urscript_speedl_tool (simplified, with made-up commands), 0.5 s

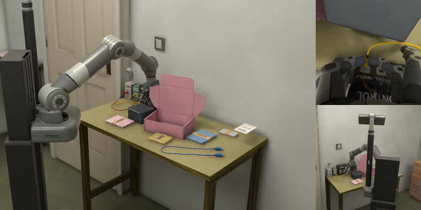R 0 939 2375, 14 99 10, -82 5 58, 5, tips 0 -19 158, 30 96 176, 0 9 160, -30 95 176. Camera 987, 1 37 93, 100 -2 0

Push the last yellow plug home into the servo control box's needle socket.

speedl(in_tool([-0.003, 0.000, 0.001, 0.00, 0.00, 0.00]), a=5)
rq_move(255)
set_thumb([0.000, -0.005, 0.003])
set_index([0.000, -0.003, 0.000])
set_middle([0.000, 0.007, 0.006])
set_ring([0.000, 0.000, 0.000])
